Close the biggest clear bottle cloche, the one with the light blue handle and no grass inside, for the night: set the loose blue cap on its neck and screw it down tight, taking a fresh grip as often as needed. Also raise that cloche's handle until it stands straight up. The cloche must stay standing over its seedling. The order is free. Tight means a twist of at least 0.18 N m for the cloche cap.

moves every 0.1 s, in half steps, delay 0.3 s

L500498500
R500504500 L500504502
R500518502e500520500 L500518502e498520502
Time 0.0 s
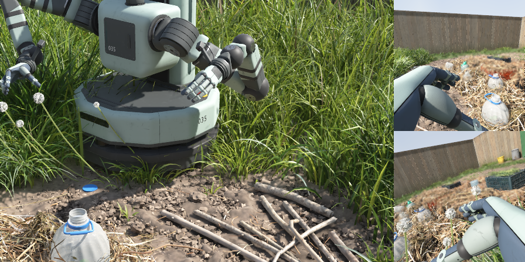C524 R369672709551533421418489443081t513490603i518589604m503590605r489590602e339613791 L496656654423557470487531594080t513510603i518411604m503411605r489410602e552680735

R500532502e500536502 L500534500e500536500
R500540500e500542502 L500540500e502542498
R500534500e502536502 L500534502e504538498
R500522502e502522500 L500520502e502524498
hold
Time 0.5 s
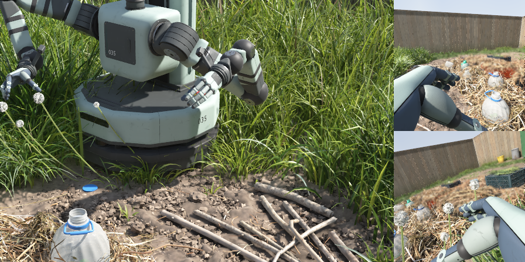C524 R369678709551533421418489443081t513490603i518589604m503590605r489590602e338617791 L496661654423557470487531594080t513510603i518411604m503411605r489410602e552684736

L500500500
hold
hold
hold
hold
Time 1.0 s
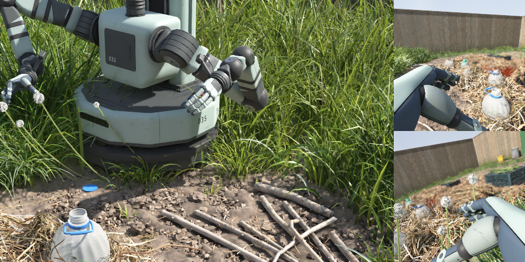C524 R369682709551533421418489443081t513490603i518589604m503590605r489590602e339622791 L496665654423557471487531594080t513510603i518411604m503411605r489410602e552689735

Li499500500m500510501r500506501
Li497500500m500536490r500528499
Li496500500m501549469r501552479
Li496500500m502537462r502547457
Lm501517471r500527459
Lr501505475
Lm500502494
Lm500501496r501499496
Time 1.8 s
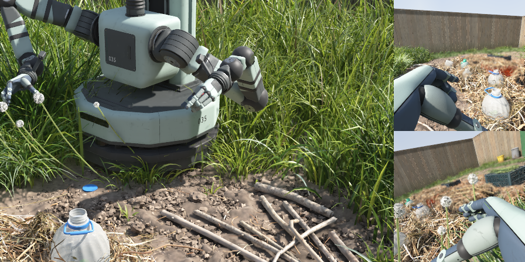C524 R369682709551533421418489443081t513490603i518589604m503590605r489590602e339622791 L496665654423557470487531594063t513510603i514411604m504459578r491461582e552689735

Lr500500498e505494508
Le515478523
Le522464536
Le520460536
Le518458534
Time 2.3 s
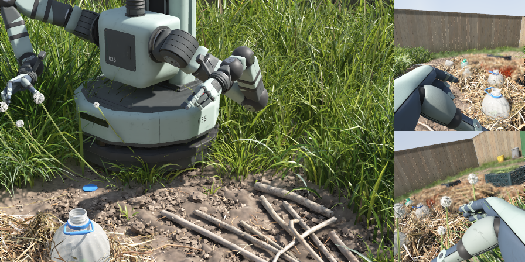C524 R369682709551533421418489443081t513490603i518589604m503590605r489590602e339622791 L496665654423557470487531594060t513511603i513411604m505464563r492466556e552688736

L502498500e518454532
Lt500499500i500505501e517456528
L501510490500504498500t500496501i500507501e511470507
L497526474500510496500t500495501i500506501e506488481
L477544474501518494500t500495501e502502464
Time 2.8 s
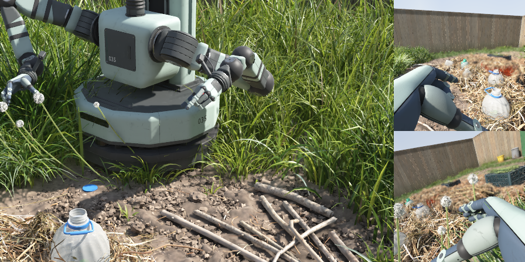C524 R369682709551533421418489443081t513490603i518589604m503590605r489590602e339622791 L496665654423557471487531594060t513511603i513411604m505464563r491466556e557677745

L448560486503526490500
L428564504503530490500t500497500
L422560521505532489500
L419554531505532487500
L418554537503532488500
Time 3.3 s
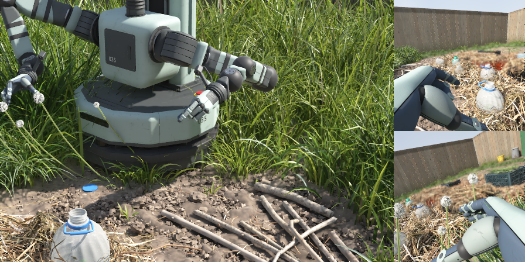C524 R369682709551533421418489443081t513490603i518589604m503590605r489590602e339622791 L490674650423561482501530595051t513505604i513418605m505464563r491466556e559674740

L420554539503530490500
L420552541503530490500
L422552543505530489500
L425554547505530489500
L425556547503532490500
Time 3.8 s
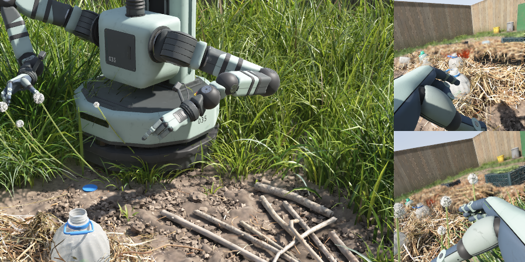C524 R369682709551533421418489443081t513490603i518589604m503590605r489590602e339622791 L468690658428569506532525591049t513503604i513418605m505464563r491466556e559673727

L427556546503532490500
L430556544503530490500
L436554543503528490500
L444554540503526490500
Re500500500 L450554538503524490500e398402378
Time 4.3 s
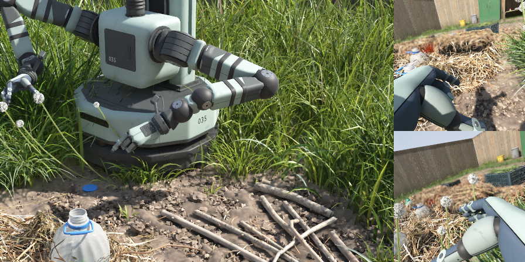C524 R369682709551533421418489443081t513490603i518589604m503590605r489590602e339622791 L448706671441576529560517578049t513503604i513419605m505464563r491466556e555667706

L452556540501524492500
L447562546503528492500
R500498500 L445568546503530492500
L445576548503528492500
L451578548503524492500
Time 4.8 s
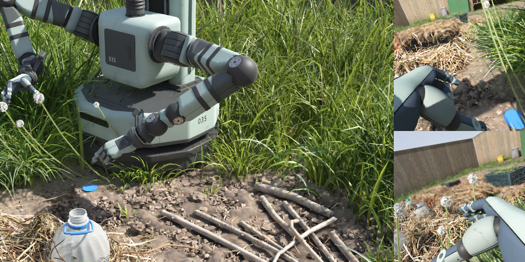C524 R369682709551533421418489443081t513490603i518589604m503590605r489590602e339622791 L434721682457580543578508562049t513503604i513419605m505464563r491466556e532646675

L461574545502516496500
L470568538
L479556528500500500500
L488542521
L493522511
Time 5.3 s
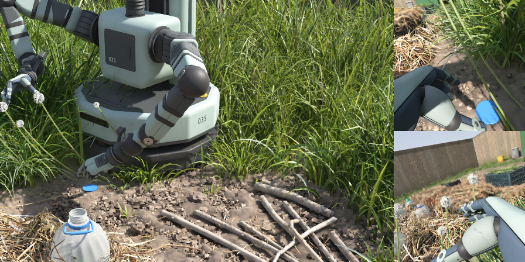C524 R369682709551533420418489443081t513490603i518589604m503590605r489590602e339622791 L421741695475581553591500542049t513503604i513419605m505464563r491466556e499652663

L498508504
L500500500
hold
hold
hold
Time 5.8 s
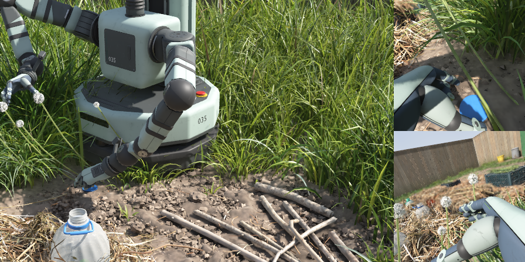C524 R369682709551533421418489443081t513490603i518589604m503590605r489590602e339622791 L417751700475581554591500542049t513503604i513419605m505464563r491466556e492661663

hold
L500498498
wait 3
L500500502t500497500i500503500
L500502504t500494501i500505501m500500499r500500499
L499504508t500499500i500501500
L499506508t499500500i500501500
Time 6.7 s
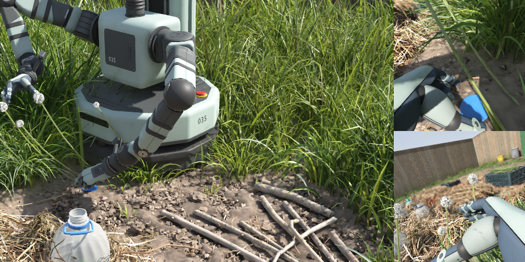C524 R369682709551533421418489443081t513490603i518589604m503590605r489590602e339622791 L418751699475581553591500542048t513502604i513419605m505464563r491466556e492661663

L499508508t500501500i500499500
L499508506m500500501r500500501
L498508504
L498510504
L500510504
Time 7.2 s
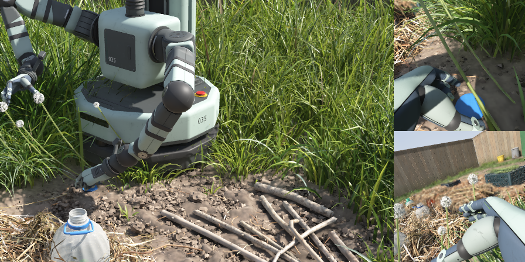C524 R369682709551533421418489443081t513490603i518589604m503590605r489590602e339622791 L417753701475581553591500542045t513500605i513421606m505464562r492466555e491662663

L500510504
L500508502
L500508500
L500510500
L500510502
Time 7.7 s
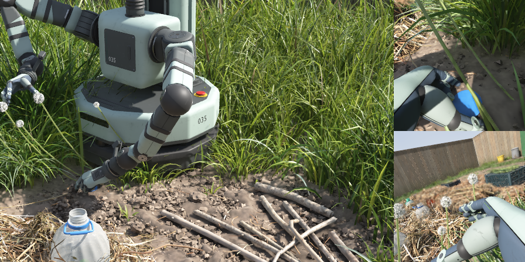C524 R369682709551533421418489443081t513490603i518589604m503590605r489590602e339622791 L417756702475581553591500542045t513500605i513421606m505464563r491466556e490665664

L500510500
L500510500
L500498502
Lt498498500
L500498502
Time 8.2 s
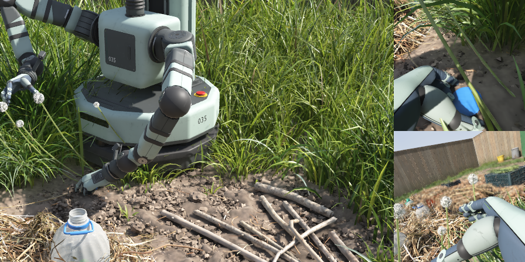C524 R369682709551533421418489443081t513490603i518589604m503590605r489590602e339622791 L417758702475581554591500542046t514501605i513421606m505464563r491466556e489667664

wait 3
L500496500t500497500i500502500
L500492500t500494500i500505500
Lt500491500i500508500
Lt500489500i500510500
Lt500490500i500510500
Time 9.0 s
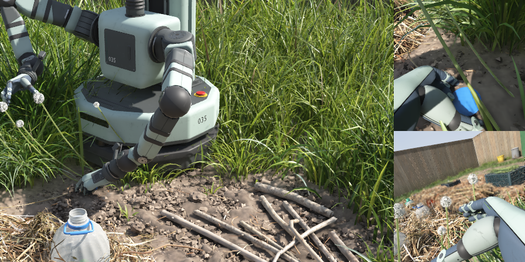C524 R369682709551533421418489443081t513490603i518589604m503590605r489590602e339622791 L417757702475581553591500542044t513499605i513421606m505464563r491466556e489666664

Lt500491500i500510500
Lt500499500i500503500m500500499r500500499
Lt501490499i501511499m501500498r500500498
Lt501481496i502519496m501500497r500500497
Lt501478496i502521496
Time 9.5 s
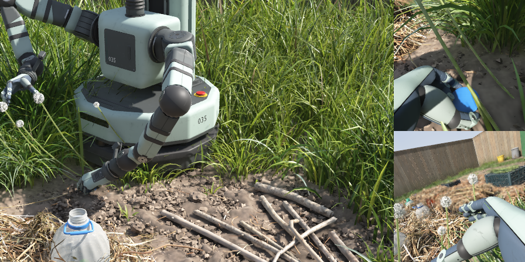C524 R369682709551533421418489443081t513490603i518589604m503590605r489590602e339622791 L417757702475581553591500542029t513489605i513432606m505464563r491466556e489666664

Lt501475494i502524494m500500497r500500498
Lm500500497r500500498
Lr500500498
Lm500500497r500500498
L500496498
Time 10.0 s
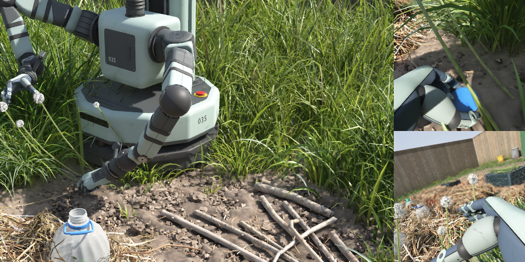C524 R369682709551533421418489443081t513490603i518589604m503590605r489590602e339622791 L417757702475581553591500542027t513488605i513433606m506464559r492466553e489666664

L499476494m500500497r500500498
L501454488500498500500
L503438475500492500500
L506430467500484500500m500499499r500499498
L506434463500472500500
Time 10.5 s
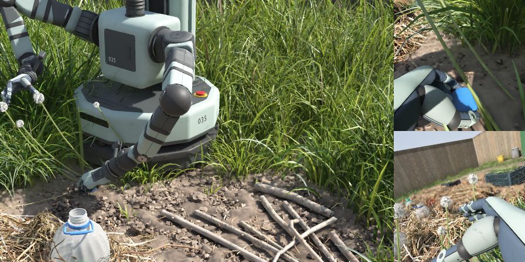C524 R369682709551533421418489443081t513490603i518589604m503590605r489590602e339622791 L417755702475581553591500542027t513488604i512433605m506464555r492466550e490664664

L506442463500466500500
L508450461500464500500
L508452459500462500500m500499499r500499499
L508454459500462500500
L507456457500462500500
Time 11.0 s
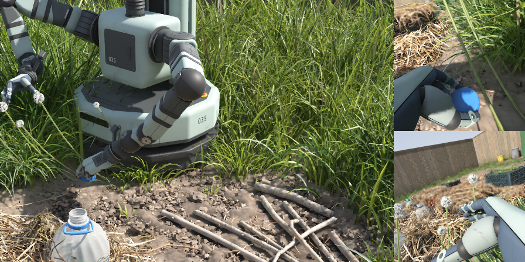C524 R369682709551533421418489443081t513490603i518589604m503590605r489590602e339622791 L418738693465581548581500559027t513488604i512433605m506463553r491465547e500652663

L507458455500462500500
L507460453500464500500e523478506
L507462451500464500500e515480506
L507464451500462500500
L507464453500462498500
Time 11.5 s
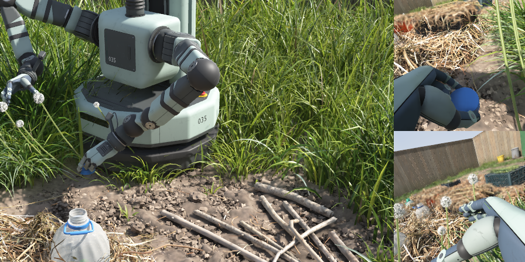C524 R369682709551533421418489443081t513490603i518589604m503590605r489590602e339622791 L420726681451581533555500583027t513488604i512433605m506462552r491464547e509645665

L507464451500462498500
L504466449500462500500
L504468449500462500500
L506470449500462500500t500476495r500499500
L506472447500462500500
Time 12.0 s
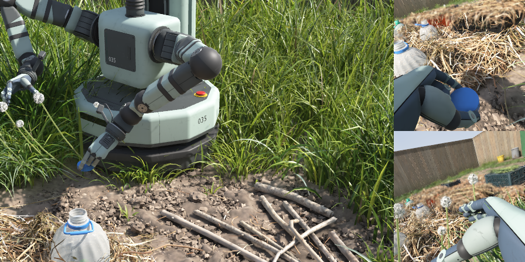C524 R369682709551533420418489443081t513490603i518589604m503590605r489590602e339622791 L422716667443581514523500597027t513488604i512433605m506462552r491464547e509637665

L506474447500462500500
L506474447500462500500
L506474445500462500500
L508478445500462498500
L508480445500462498500
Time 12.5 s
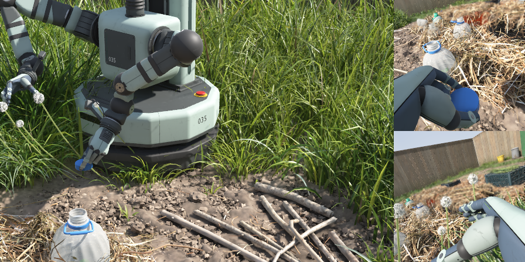C524 R369682709551533421418489443081t513490603i518589604m503590605r489590602e339622791 L423709652442581493489500599028t512488604i512433605m506462552r491463547e495625666

L506480445500462500500
L506480443500460500500
L506484443500462500500
L506486443500464500500e451492513
L506486441500462500500e444488518
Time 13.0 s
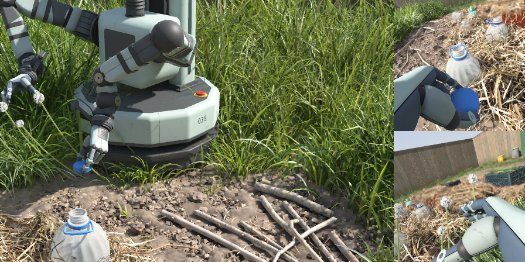C524 R369682709551533421418489443081t513490603i518589604m503590605r489590602e339622791 L425702636448581474455500589028t512488604i512434605m506462552r491463547e482620668

L505484439498462500500e442496519
L506490441500464498500e441506517
L506494441500464498500e439514517
L505494439500462500500
L505496439500462500500
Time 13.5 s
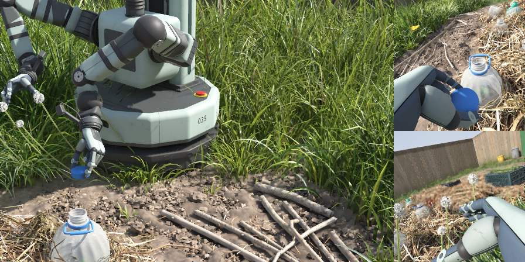C524 R369682709551533420418489443081t513490603i518589604m503590605r489590602e339622791 L427698619460581457426500567028t512488604i512434605m506462552r491463547e470618672

L507500439500464498500
L506504447498470498500e435564517
L505504455498472500500e438568525
L508502459498474500500e442592524
L514508460500478500500t503475495e452616523
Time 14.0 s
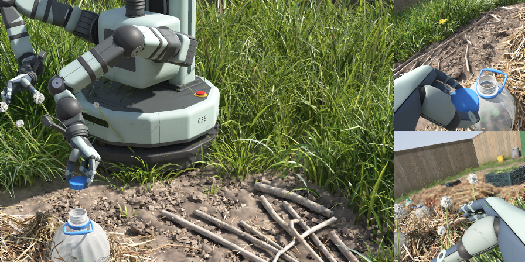C524 R369682709551533421418489443081t513490603i518589604m503590605r489590602e339622791 L429698603478582447407500538028t512488604i512434605m506462552r491463547e454627675

L496508466498490502500e474616519
L483504472496498502500e491568509
L495508474498496500500e506536497
L511510471
L510510479502498500500
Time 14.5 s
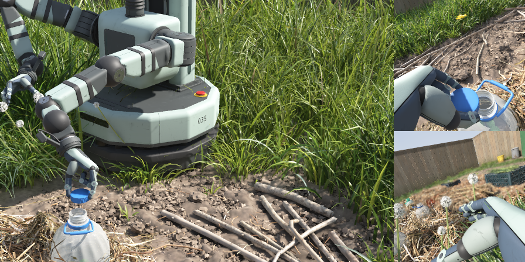C524 R369682709551533421418489443081t513490603i518589604m503590605r489590602e339622792 L431700591490581443402500518028t512488605i512434605m506462552r491463547e441652681

L505504489
L502498498
hold
hold
L504498500
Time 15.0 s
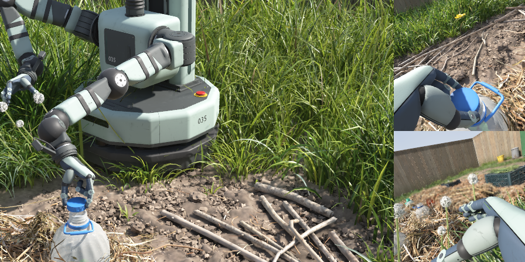C524 R369682709551533420418489443081t513490603i518589604m503590605r489590602e339622792 L431702585491581442401500516028t513488605i512434605m506462552r491463547e443659679

L504500496
L503500494
L505500493
L506500495
L504502496
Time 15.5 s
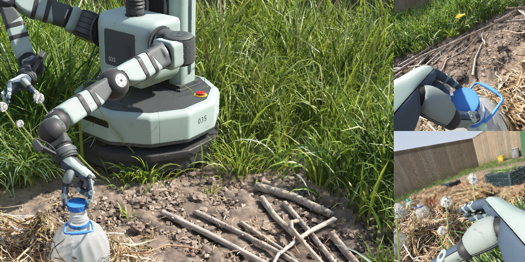C524 R369682709551533421418489443081t513490603i518589604m503590605r489590602e339622792 L431702585491581442401500516028t513488605i512434605m506462552r491463547e444659679

L502504496
L504504498
L502506500
L500508502
L502510502e498502502
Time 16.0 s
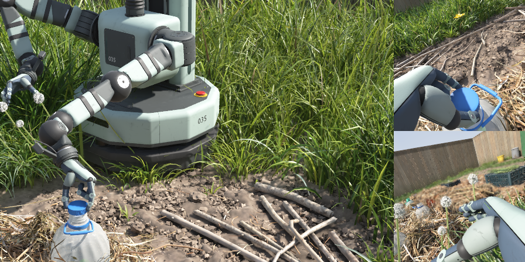C524 R369682709551533421418489443081t513490603i518589604m503590605r489590602e339622792 L432703583491581442401500515028t513488605i512434605m506462552r491463547e446660678

L502510502e496498502
L500508502e498500502
L500508502
L500508502
L502498502
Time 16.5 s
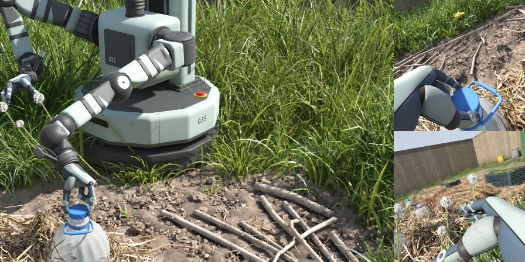C524 R369682709551533420418489443081t513490603i518589604m503590605r489590602e339622792 L432706583491581442401500516028t513488605i512434605m506462552r491463547e446661678

Lt500476494
hold
hold
hold
hold
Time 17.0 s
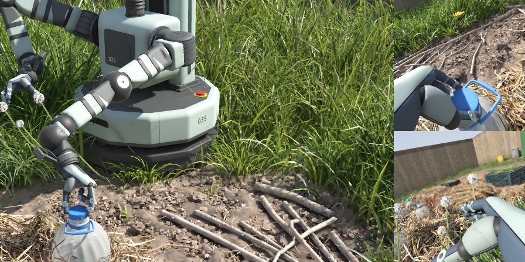C524 R369682709551533421418489443081t513490603i518589604m503590605r489590602e339622792 L432707583491581442401500516027t513488605i512434605m506462552r491463547e446661678

L502502504
L503506506498500500500t503467490i505532490
L503508506t503465489i505534489
L504510504500504500500t502465489i502535488
L506510503500510500500
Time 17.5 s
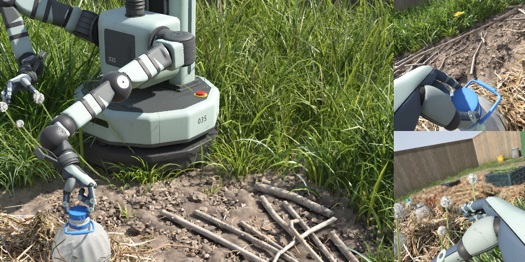C524 R369682709551533421418489443081t513490603i518589604m503590605r489590602e339622792 L433707583491581442401500515027t512488604i513434605m506462552r491463547e446661678

L506514503502518500500
L508514501502530498500
L508512501502540498500
L506510501502548500500
L506510501502550500500t502464488
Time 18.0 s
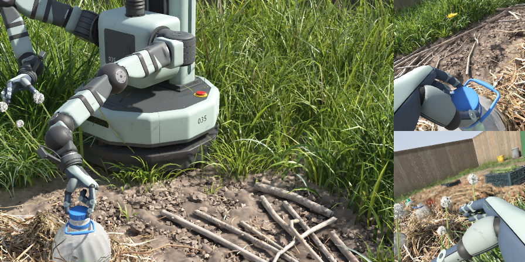C524 R369682709551533420418489443081t513490603i518589604m503590605r489590602e339622792 L433707583484580442403500526026t514487604i515434606m506462552r491463547e443655679

L506510501502552500500
L506510499502552500500e533460488
L506508499500552500500
L506508499500552502500
L506508497502552502500
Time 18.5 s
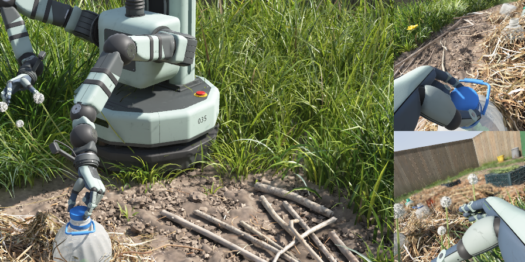C524 R369682709551533420418489443081t513490603i518589604m503590605r489590602e339622792 L433708583462581455424501565026t515487604i515435606m506462552r491463547e450633676

L506508495502552500500
L506508495500552500500
L504508496500552500500
L504508496502552500500
L502506498502552500500
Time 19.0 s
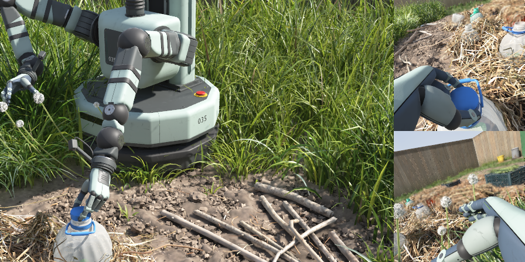C524 R369682709551533420418489443081t513490603i518589604m503590605r489590602e339622792 L433708583445581477462500592026t515487604i515435606m506462552r491463547e460627672

L502506498500550500500
L502508498500550500500
L500508502500544500500
L502508504500534500500
L506506503500518498500
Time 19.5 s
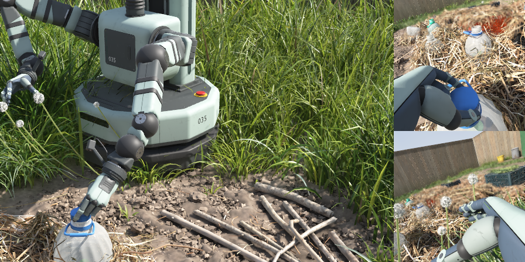C524 R369682709551533420418489443081t513490603i518589604m503590605r489590602e339622792 L433708582441580504507500600026t515487604i515435606m506462552r491463547e473636665

L508506503500506498500
hold
hold
L502504504t500473493i500527493
L500502504502498500500t500490499i500509499
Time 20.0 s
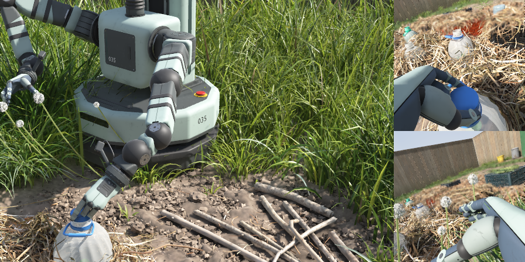C524 R369682709551533420418489443081t513490603i518589604m503590605r489590602e339622792 L433708582443581516527501596026t515487604i516434606m506462552r491463547e483653662

L500500504t500501500i501500500
L500498504500496498500i502500500
L498496502500496498500t500501500i501500500
L498492502500494500500t500501500
L498494502500490502500t501502500i500498500
